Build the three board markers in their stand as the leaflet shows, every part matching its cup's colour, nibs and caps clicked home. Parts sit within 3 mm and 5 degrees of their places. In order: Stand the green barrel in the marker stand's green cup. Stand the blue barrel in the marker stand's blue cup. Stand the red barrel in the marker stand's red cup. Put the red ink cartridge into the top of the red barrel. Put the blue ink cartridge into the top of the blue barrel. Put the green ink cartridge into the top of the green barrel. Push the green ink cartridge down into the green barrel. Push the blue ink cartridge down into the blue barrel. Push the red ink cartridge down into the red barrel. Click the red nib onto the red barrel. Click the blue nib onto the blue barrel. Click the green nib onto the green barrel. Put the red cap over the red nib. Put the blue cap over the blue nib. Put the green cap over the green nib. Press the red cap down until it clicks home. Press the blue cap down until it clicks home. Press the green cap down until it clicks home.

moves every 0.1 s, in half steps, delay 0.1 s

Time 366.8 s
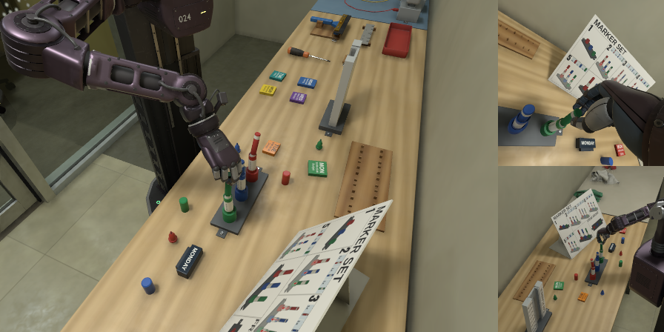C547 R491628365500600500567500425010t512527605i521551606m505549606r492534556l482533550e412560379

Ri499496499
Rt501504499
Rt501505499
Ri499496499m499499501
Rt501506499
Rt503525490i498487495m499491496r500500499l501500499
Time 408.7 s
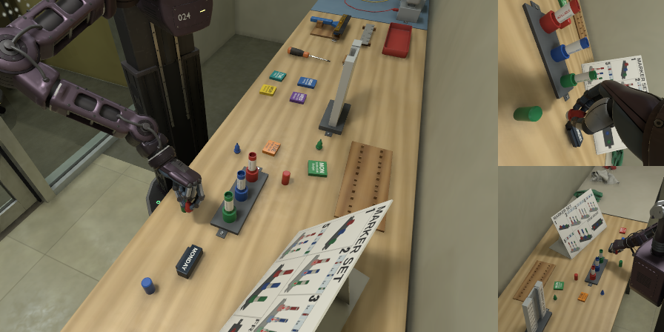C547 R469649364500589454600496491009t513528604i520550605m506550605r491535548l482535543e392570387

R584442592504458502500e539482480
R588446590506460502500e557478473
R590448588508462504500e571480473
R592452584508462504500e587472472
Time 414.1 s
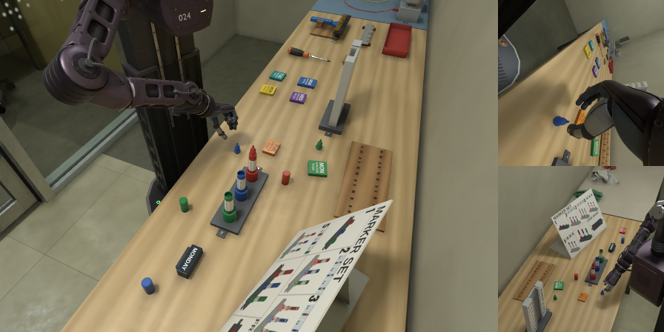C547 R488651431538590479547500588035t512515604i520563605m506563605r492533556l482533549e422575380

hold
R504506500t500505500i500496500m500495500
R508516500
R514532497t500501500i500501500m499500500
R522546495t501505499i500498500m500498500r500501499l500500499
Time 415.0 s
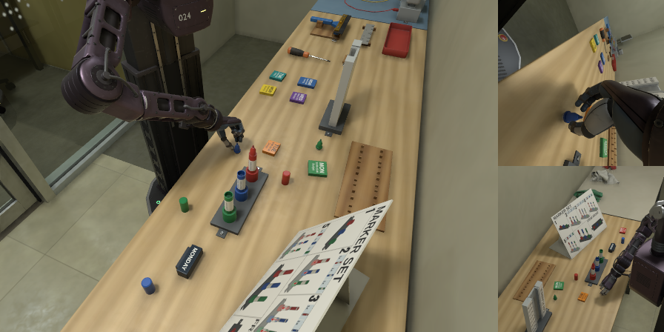C547 R493662429538590479547500588025t513521604i520559605m505558605r492534555l482533550e427581382

R506512500t500502501i500496501m500496501
Rt500503500i500496500m500496500
Rt500503500i500495500m500495500
Rt500504500i500494500m500495500l500500499
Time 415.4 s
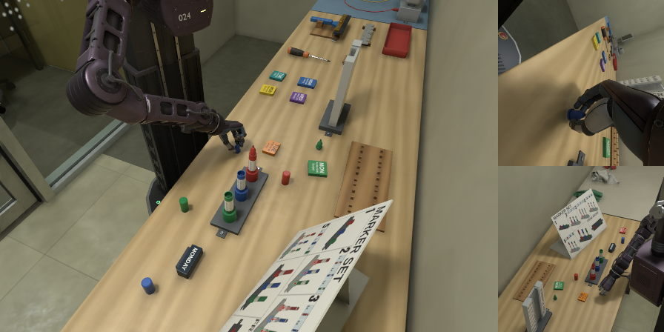C547 R494665429538590479547500588016t513524604i520554605m505553605r492534556l482533551e428584383

Rt500503500i500495500m500495500
Rt500501500i500494500m500495500
R500494502t500502499i500498499m500499499r500500499
R500486500t500508498i499497499m500498498r500500498l500500499
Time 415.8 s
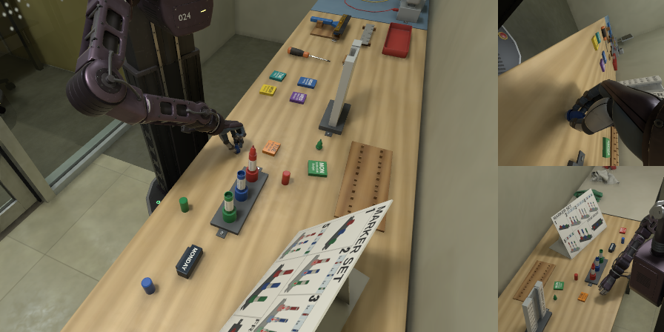C547 R494665429538590479547500588011t513525605i520549606m505549606r492534556l482533550e428583383

R498470496502504500500t501513496i499497498m500497497r500500497l500500498
R497450486502510502500t501513496i499495498m500495498l501500498
R493430466506522502500i499494498r500500498l501501498
R489418442508534504500m499494498r500500498l501501498
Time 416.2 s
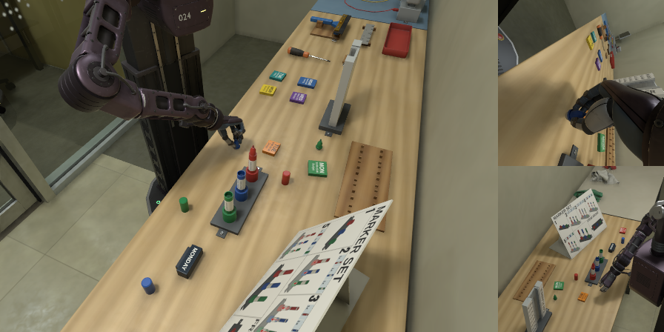C547 R493658427537590479551499586009t512528604i520549605m506550605r492534553l482533548e427580381

R487412421510548504500t502511497r500500498
R488410406510556506500r500500498l500500498
R494414398508560506500e434432501
R504422398504560506500r500500498l500500498e458444504
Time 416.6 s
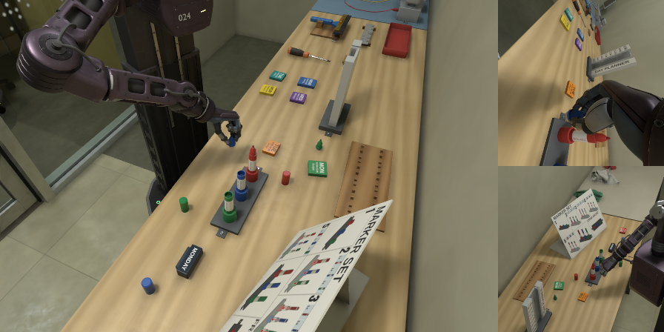C547 R490641411527593475576496565009t513527604i520549605m505549605r492534551l482534546e414567379

R522436397498558504500e480460501
R535450396490556502500r500500498l500501498e506478498
R542480410486546503500e526502495
R539508432486534501500e536518494
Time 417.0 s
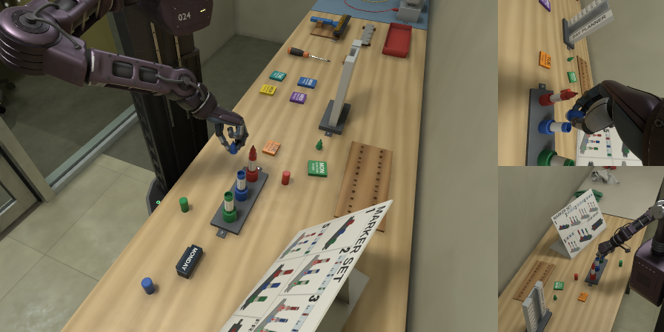C547 R494629391513593465595498532009t513528604i520549605m505549605r492534549l482534544e410558379

R528528459490520500500r500501499l500501499
R515534481494510500500
R506522496
R502510502
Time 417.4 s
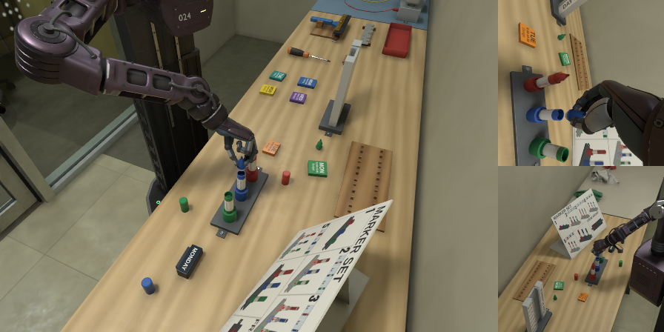C547 R499634383508591459598501520009t513528604i520549605m505549605r492535548l482535543e416562378

Rr499501499
hold
hold
R500504502502500500500
R500508502504500500500
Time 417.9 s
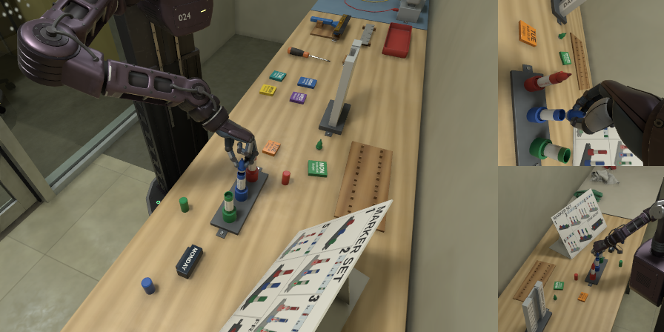C547 R499635383508591459598500520009t513528604i520549605m505549605r491535547l482535542e416563379

R498514502508500500500
R498518502510500500500
R500524502
R500526504
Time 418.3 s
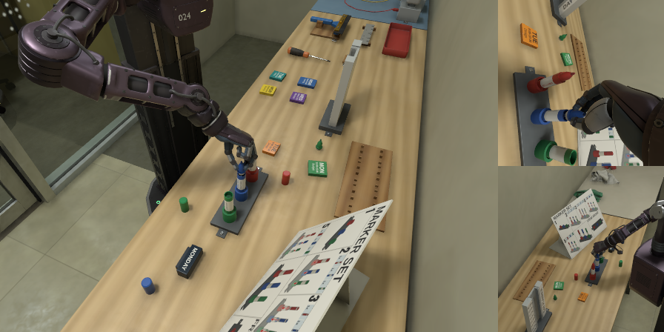C547 R498638383508593464598499520009t513528604i520549605m505549605r491535547l482535542e416564379

R500524502
R500522502
R500520502
R500518500
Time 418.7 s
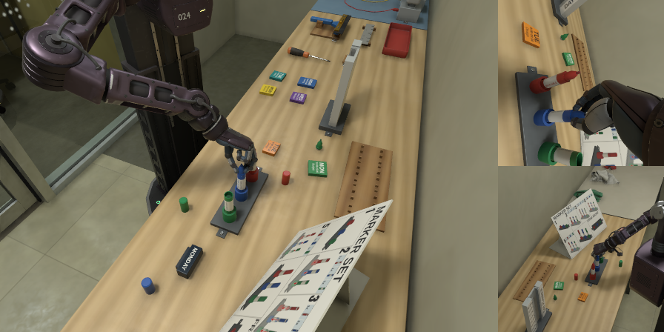C547 R499640383509593464598498520009t512527604i520548605m505548605r491535547l482535542e416566379

R500508500
R498498498
R498492500
R500488500
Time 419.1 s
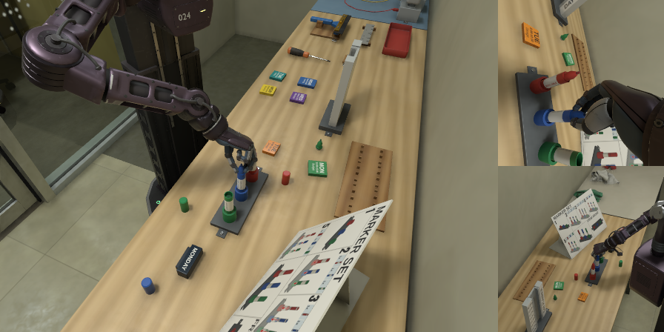C547 R498640383508593464598499520009t513527604i520548605m505548605r491535547l482535542e416566379

hold
Rt500511497i498494498r500501500
hold
hold
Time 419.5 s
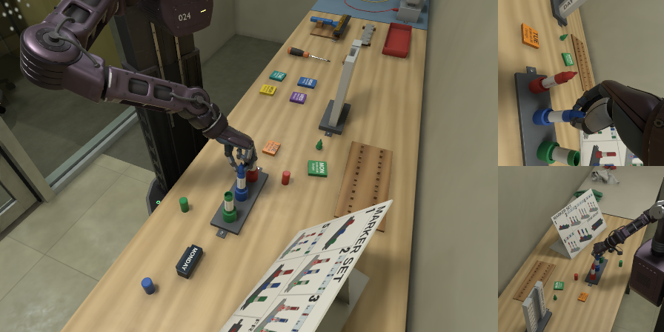C547 R498639383508593464598499520009t513527604i520549605m505548605r491536547l482535542e416565379

hold
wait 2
R500500502t500509497i499495498m500496498
R498502504t500503499i500498499m500499499
R498504504500500498500t500499500i500501500m500501500
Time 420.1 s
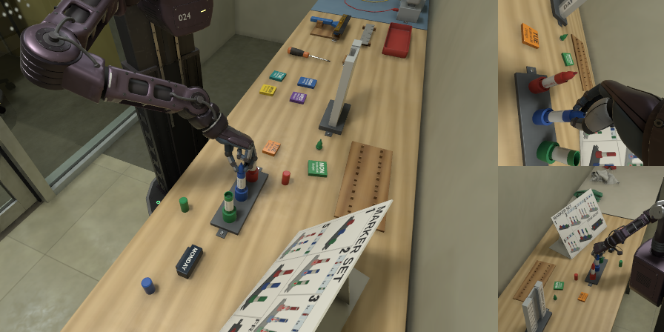C547 R498639383508593464598499520009t512527604i519549605m505549605r491536547l482535542e416565379

Rt500497500i500504500m500503500
R500496504t500495500i500505500m500505500
R500480508500500500500t501487500i500515500m500515500r500498502l500499503
R501466514t501495500i500507500m500507500r500499503l500499502
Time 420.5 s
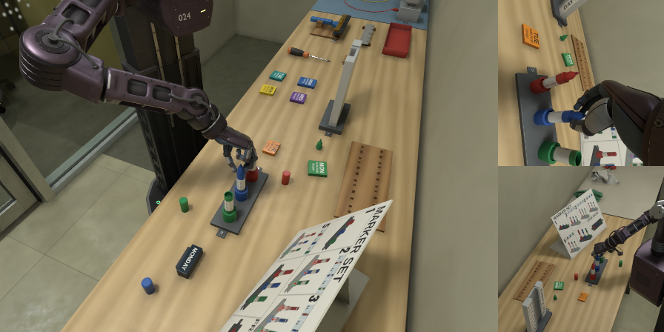C547 R498639383509593464598498520018t512523604i520553605m505553605r491536547l482535542e415566379

R509454524498496504500t500495500i500508500m501508500r500498506l501498505e512464495
R526450537492490506500l500499502
R552462556487482513500t500498500r500500502l501498503
R577480573483476517500t500499500r500500502l500499502
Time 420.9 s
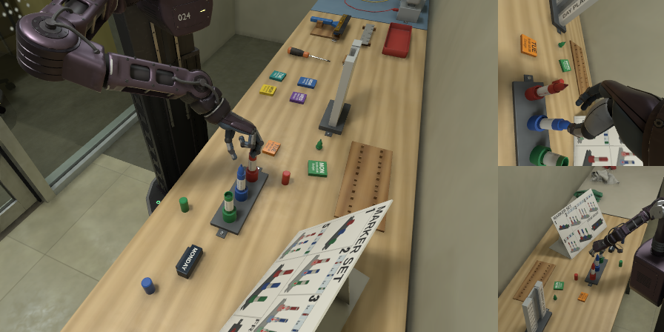C547 R501631388508592462597501524034t512516605i520563605m505563605r492534553l482533547e418560378

R596500584483472517500
R600514588487472515500e645494520
R598526590492472508500r500500502l500500501e636510532
R596532592496472504500e624518541
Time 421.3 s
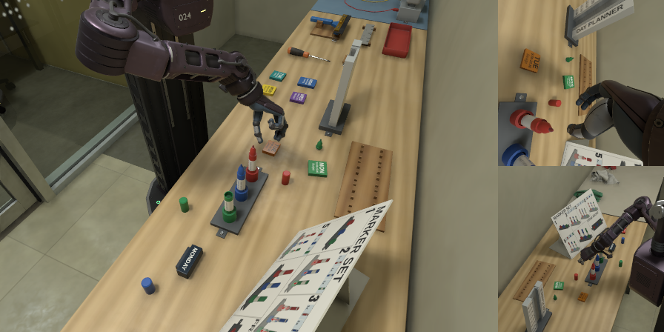C547 R518631403506589454591515540035t512515605i520563605m506563605r492534554l482532549e442558379

R594540592502474498500e606534545
R592544592504476494500l501501501
R590548588508480490500
R586552588509480488500
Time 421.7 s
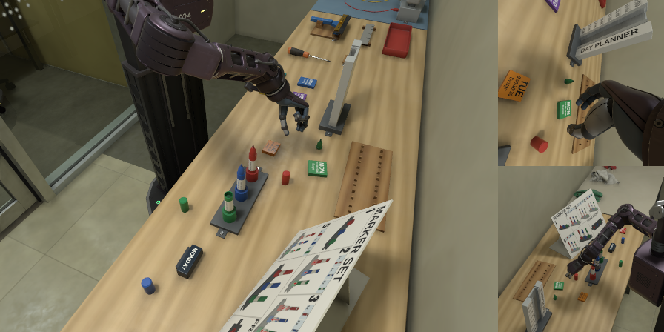C547 R537639420514589456583513554035t512515605i520563605m506563605r492534556l482533550e464563388

R582554584511482487500
R573550577511482487500
R557538560510486490500
R538526540506490492500
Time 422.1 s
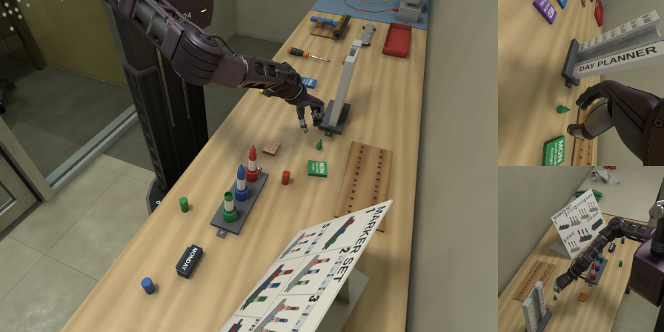C547 R552649436525590465576504564035t512515605i520563605m506563605r492534556l483533550e476575399

R519512519
R506506508
hold
hold
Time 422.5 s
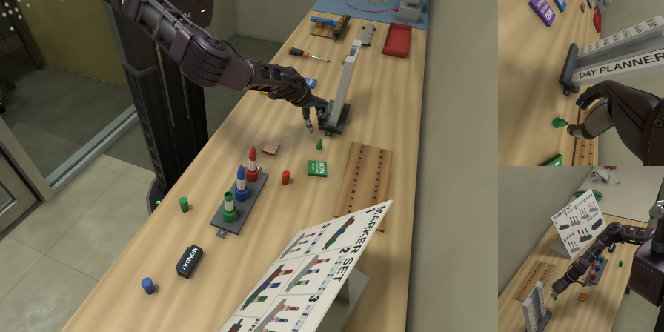C547 R556651440528590467574501567035t512515605i520563605m506563605r492534556l483533550e479579404

hold
hold
hold
R498500500
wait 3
R502510498t500502500i500499500m500499500
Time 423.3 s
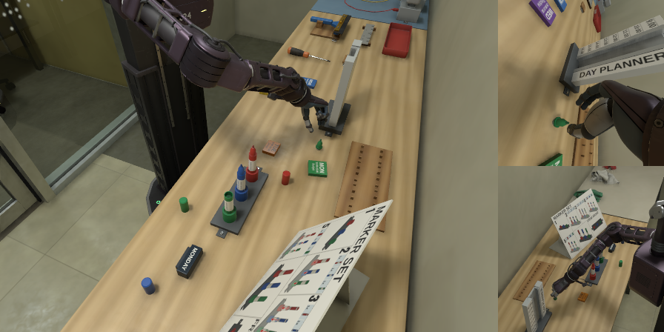C547 R556651440529590467574500567035t512515605i520563605m506563605r492534556l483533550e479579404

R506522494t501507499i500497499m500497499r500500499l500500499
R511540487t500502500i500499500m500499500l500499500e505518516
R515552483t500505499i500497500m500498500l500500499e511522524
R517552483t500501501i500497501m500497501l500500501
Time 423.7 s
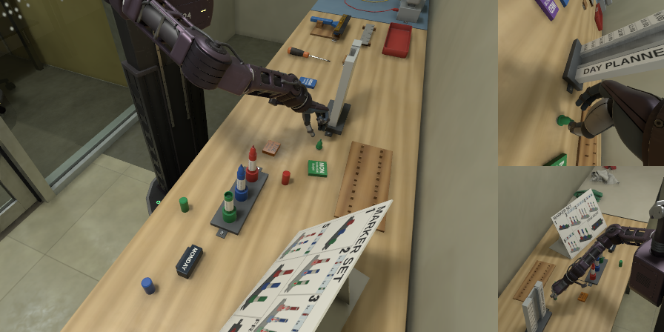C547 R557657438529590467574501567030t513519604i520562605m506562605r492534555l482533550e480581405

R513542485t500503500i500499500m500499500l500501500
R510528490t500502500i500496500m500496500r500500501l500500501e497522514
R506516496t500505500i500494500m500495500
Ri500495500
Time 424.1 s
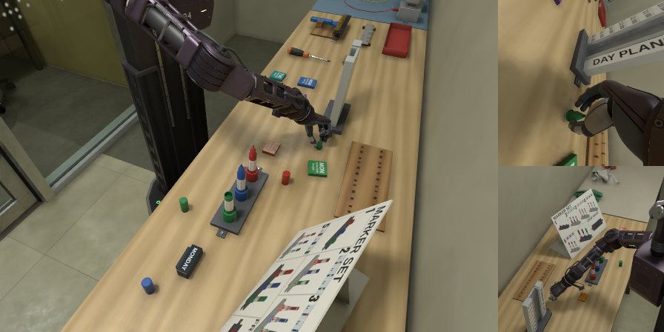C547 R560664435529590468574500567024t513522604i520558605m506558605r492534555l482533550e481585410

R500502500500500498500i500495500m500495500
Rt500504500i500494500m500495500
Rt500504500m500495500
Rt500505500i500494500m500495500
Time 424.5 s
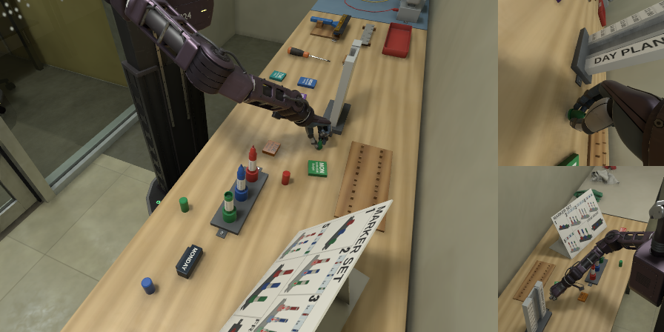C547 R560665435529590468574500567013t513526605i520551606m506552605r492534556l482533550e481587410

R500496504t500500499i500499500m500497500
R500490502t500505498i499497499m500498499r500500499l500500499
R496480496t501511497i499495498m499497498r500500498l500500498e489496484
R487466485500502500500t501514496i499494498m499495497r500500497l501500498e479490469
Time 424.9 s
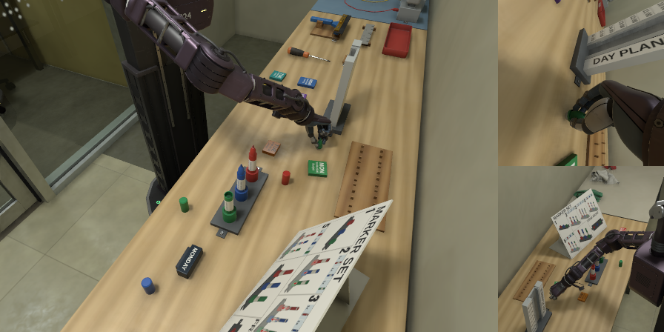C547 R560664435529590468574500567011t513526604i520549606m506550606r492534555l482533550e481587410

R470454465500504502500l501500498e464478450
R451448440500506502500i499493497m500494497r500500498l501500498e447464432
R436446419500508500500r500500498e433456423
R426446407500510500500r500500498l500500498
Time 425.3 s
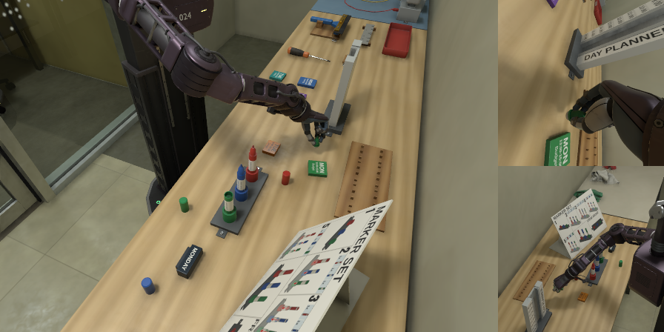C547 R554655426527590467576500565009t513528604i520549605m505550605r492534553l483533547e474583401

R422444401502510500500
R420446401502510502500m500495498r500500498l500500498
R418448400500512502500
R416452404500514502500
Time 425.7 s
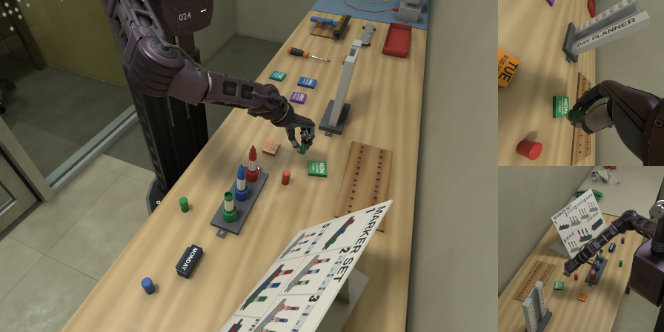C547 R539645407526590466581500559009t513528604i520549605m505550605r492534550l482533545e458573387

R414454406500516502500r500501498l500501498
R412454406500518502500
R410456410500520502500
R406460412500524502500
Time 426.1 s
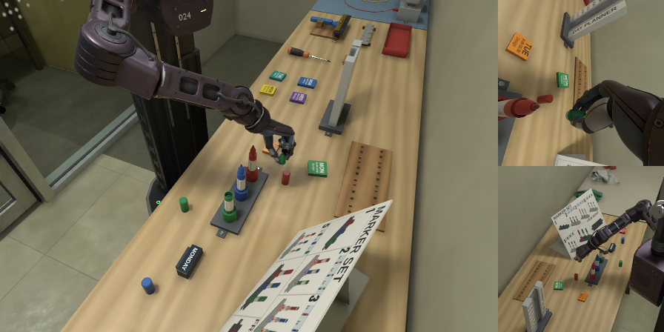C547 R522636388521591463587500550009t513528604i520549605m506550605r492534548l482534543e440563379

R400464416500528500500t502513496r500501499l500501499e398462494
R397470424500532500500e392476503
R399484434500534500500e400492510
R414506450500530500500e419514514
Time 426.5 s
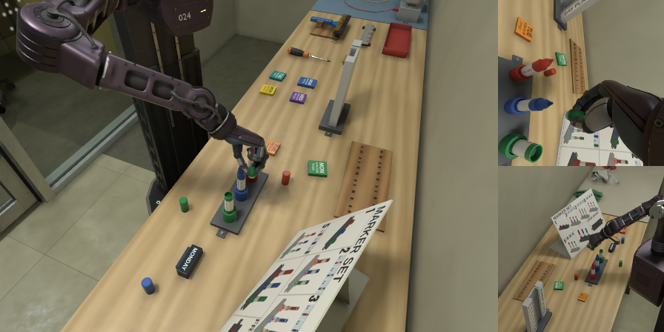C547 R502629372514591460595500533009t513528604i520549605m506550605r492535547l482535543e420556378

R438524465498522500500
R467534481500514500500
R488526495
R498516500
